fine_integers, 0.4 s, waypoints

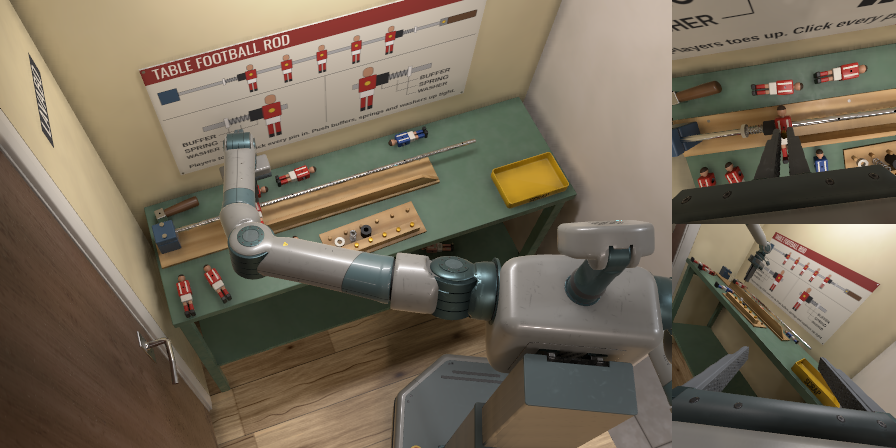R 344 -101 114, 60 79 -12, 73 -48 48, 128. L 446 758 125, 0 0 -100, 42 -91 0, 12. Base. Camera -482 414 1791, 46 5 -89, 10 -100 -1
34429,-10100,11362,-16369,-14151,-18758,12800,44603,75778,12547,-30659,-6756,-31,1163,0,0,0

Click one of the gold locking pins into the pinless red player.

34421,-10115,11366,-16369,-14139,-18756,12800,44731,75891,11026,-30721,-6785,153,45,4,2,-1
